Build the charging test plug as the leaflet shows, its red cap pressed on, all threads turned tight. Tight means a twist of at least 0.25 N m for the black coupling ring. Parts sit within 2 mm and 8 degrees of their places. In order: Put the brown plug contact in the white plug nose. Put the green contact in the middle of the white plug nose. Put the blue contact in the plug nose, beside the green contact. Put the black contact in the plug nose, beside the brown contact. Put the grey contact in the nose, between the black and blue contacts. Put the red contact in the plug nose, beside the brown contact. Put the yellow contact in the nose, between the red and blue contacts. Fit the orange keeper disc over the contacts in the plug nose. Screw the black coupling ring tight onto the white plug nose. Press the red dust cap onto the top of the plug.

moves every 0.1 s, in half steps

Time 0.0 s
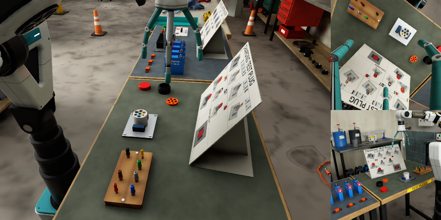C536 R503564395500600500510500600175t500404700i583548700m417548700e454505318

R498498502
B495502500
B484508500
B470515500
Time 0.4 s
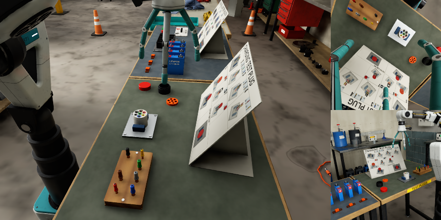C536 R499565396499600501510499599175t500404700i583548700m417548700e452505320

B460520500
B458520500
B464517500
B476511500
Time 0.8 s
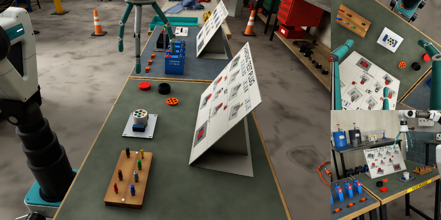C536 R482564408500600500510500600175t500404700i583548700m417548700e436505331

hold
hold
hold
R496498497
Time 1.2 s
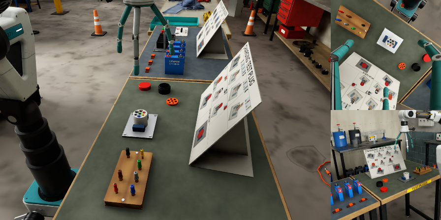C536 R482565406500600500510500600175t500404700i583548700m417548700e433505330

hold
hold
hold
hold
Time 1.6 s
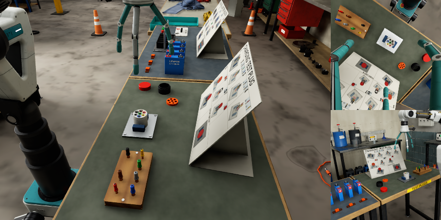C536 R482564407500600500510500600175t500404700i583548700m417548700e434505331

hold
hold
R494510487500498500500t500501500i499500500m501500500
R489522470500496500500t500507500i494497500m506497500
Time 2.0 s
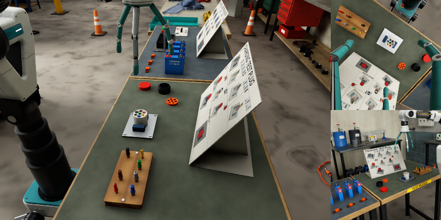C536 R482565406500600500509500600175t500405700i582548700m418548700e433505330

R485538447500492500500t500512500i490494500m510494500
R482550430500492500500t500511500i490494500m509494500
R479560417500490500500t500511500i491494500m509494500e463542424
R476564410500490500500t500511500i491494500m510495500e456548419
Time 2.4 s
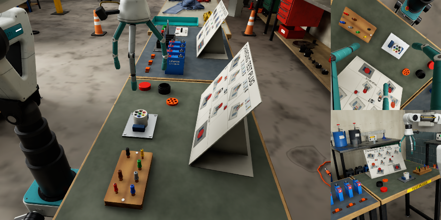C536 R479574395500600500504500600145t500422700i568539700m431539700e430511320

R474566406498490500500t500511500i491495500m509495500e450552418
R474568406498490500500t500511500i490495500m509495500e448558419
R474570406500490500500t500511500i490495500m509494500e443558423
R474570406500490500500t500511500i490495500m509494500
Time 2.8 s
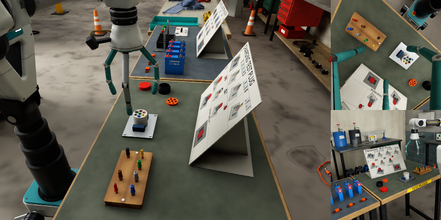C536 R475585379500600500499500600115t500437700i555532700m444532700e421520307

R475570404500490500500t500511500i490494500m510495500
R475568404498488500500t500511500i490494500m510495500
R475568404498488500500t500511500i490494500m510494500
R474570406498490500500t500512500i490494500m510494500
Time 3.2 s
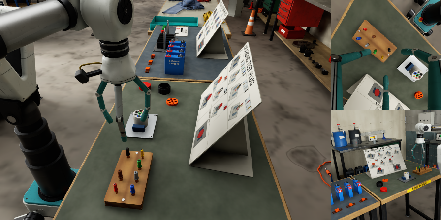C536 R472597362500600500492500600085t500452700i542525700m457525700e411529296

R476570410498490500500t500512500i490494500m510494500e426550450
R477572414498492500500t500512500i490494500m510494500
R482572434500492500500t500512500i489494500m511494500
R486568455500492500500t500513500i489494500m511494500
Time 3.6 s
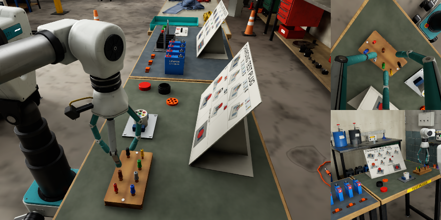C536 R468609349500600500488500599053t500469700i529517700m470517700e400537289

R492554476t500513500i489494500m511494500
R496540491t500513500i489493500m511494500
R496522497t500506500i489494500m511494500
Rt500505500i495497500m505497500
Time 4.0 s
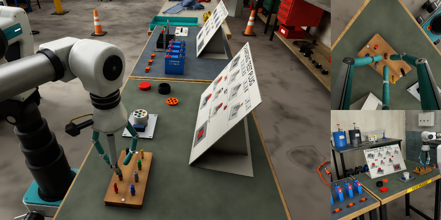C536 R468616347500600500485500599022t500483700i515509700m484509700e397541288

R498502502t500502499i499499499
Rt500507498i493496497m506496497
Rt500501500i498499500m503498500
Ri500500501
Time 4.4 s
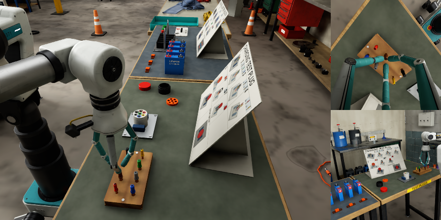C536 R468616347500600500486500599014t500487699i511507699m488507699e397541288

hold
Rt500499500
R499494506
hold
hold
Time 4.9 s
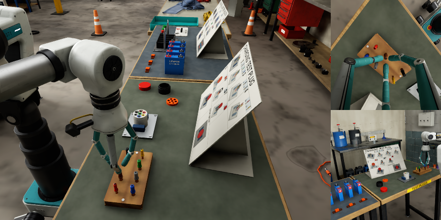C536 R468616347500600500486500599016t500485699i512507699m488507700e398541288

hold
hold
R498512502
R498526500498500500500
R496532499
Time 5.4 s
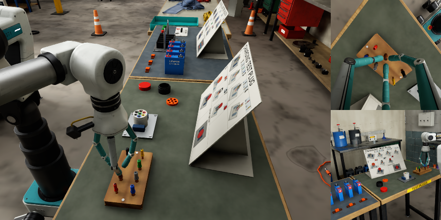C536 R468618347500600500486500599016t500485699i512507699m488507700e398542288

R496528499t500502500i498499500m503498500
R498516502t500505500i496497500m505497500
R498508502i496497500m505497500
Rt500505500i496497500m505497500
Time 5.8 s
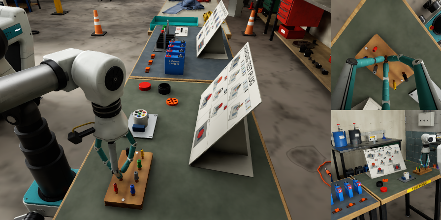C536 R468621346500600500486501599008t500489700i510505700m492505700e398543288

Rt500502499i497499499m504498498
Rt500505498i492496497m509495496
Rt500509496i487493494m513492494
Rt500510496i486492494m514492494
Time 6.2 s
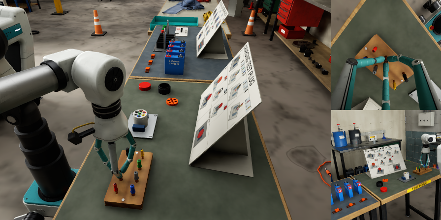C536 R468622346500600500486500599005t500491699i508505699m493504700e398543288

hold
R500490502
R500478502
R499456504502500500500
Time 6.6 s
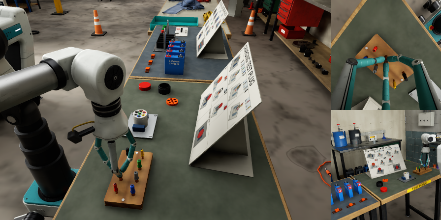C536 R468620346500600500486500599005t500491699i508505699m493504700e398543288

R499434504
R499412516e503466507
R503396537e519450516
R506404568e544448528
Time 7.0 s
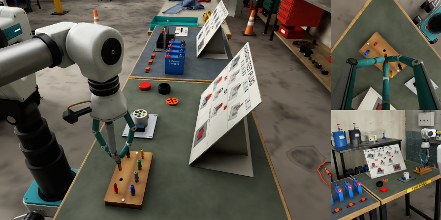C536 R468606350500600501486499599005t500491699i508505699m493504700e398538288

R512428600e568452541
R514460623e584460552
R516480635e592464562
R515492641e593468568
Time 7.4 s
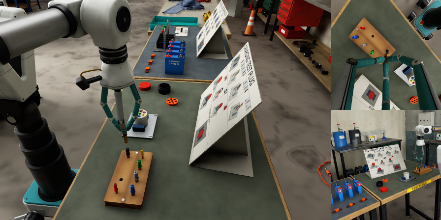C536 R471600369500600500486500599005t500491699i508505699m493504700e411530297

R515498641500500500500
R515500643
R515502643
R515500641e583478592
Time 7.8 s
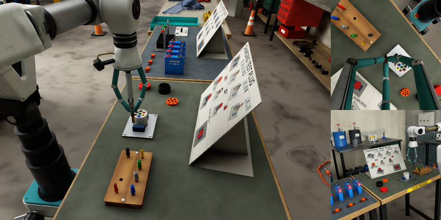C536 R474600392500600500486500599005t500491699i508505699m493504700e428526310

R515500641
R514504626
R510512610
R506522578
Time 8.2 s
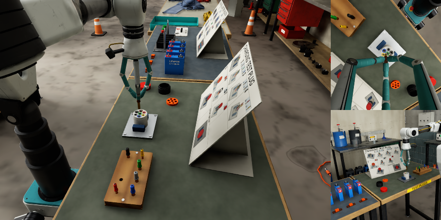C536 R476601412499600500486500599005t500491699i508505699m493504700e440523326

R504526545
R500524522
hold
R497506504
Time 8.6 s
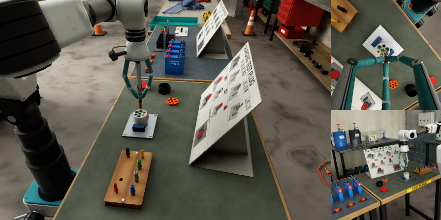C536 R477605415500600500486500599005t500491699i508505699m493504700e443525331

hold
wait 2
R500500502
R497504504
R497510504
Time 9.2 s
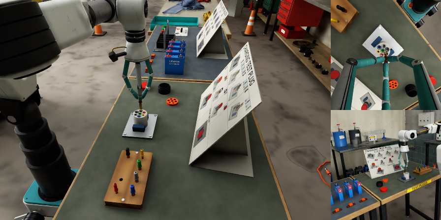C536 R477606415500600500486500599005t500491699i508505699m493504700e443525330

R497512504t500508497i486492493m514492493
R498514502e499504496
R498514502
R498514502i486493494m514493494
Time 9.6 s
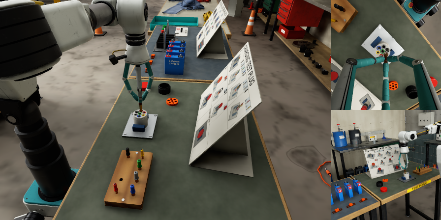C536 R477608415500600500486500599005t500490699i508504699m493504699e444526330

R497512504
R498512502
R500512502
R500514502
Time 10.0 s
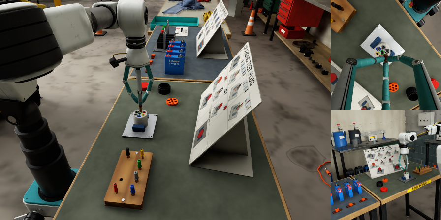C536 R477610415500600500485500599005t500490699i508504699m493504699e444527331

R500514502
R498514502
R498512502
R498512502
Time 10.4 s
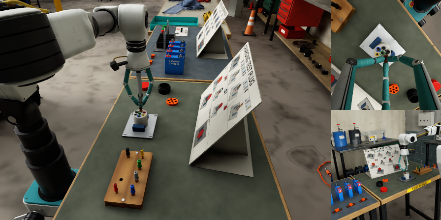C536 R477613415500600500485500599005t500490699i508504699m493504699e444528330

R500514502
R500514502
hold
hold
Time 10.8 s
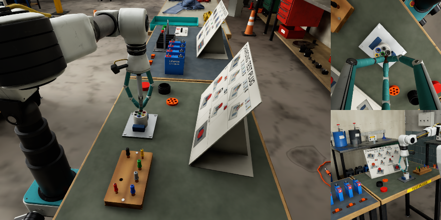C536 R477615415500600500486500599005t500491699i508504699m493504699e445530330

hold
Rt500507498i490495496m510494496
R498496502t500502500i496498499m504498499
R498492502t500499500i501500500m499500500
R498486502i500500499
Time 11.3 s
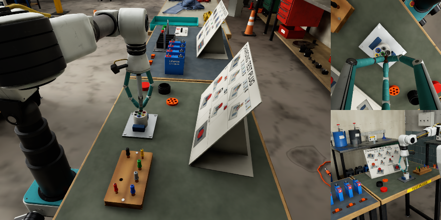C536 R477615415500600500486500599008t500489699i510505699m492505700e445530330

R498474498i500500499m500500499
R500466490t500499500i501501500m499501500
R501470464t500498500m499501500
R502480435i501501500e465494449
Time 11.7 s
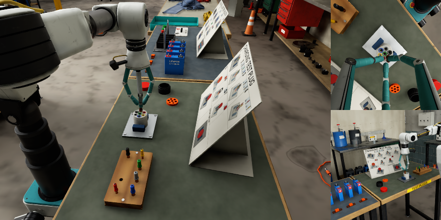C536 R477611412500600500486500599011t500487699i511506699m490506699e443528329

R503492405t500499500m498501500e449502426
R504500387i501501500
R505506375i501501501m498501500
R505506371t500499501
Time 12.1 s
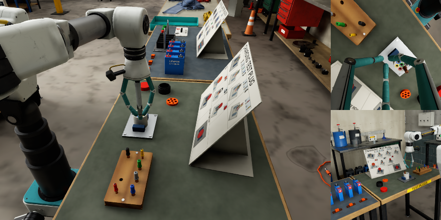C536 R478611393500600501486499599014t500487699i512507699m488507699e434529316

R504506369e424524417
R504506369e424524425
R505508371e423522431
R505510375e428524440
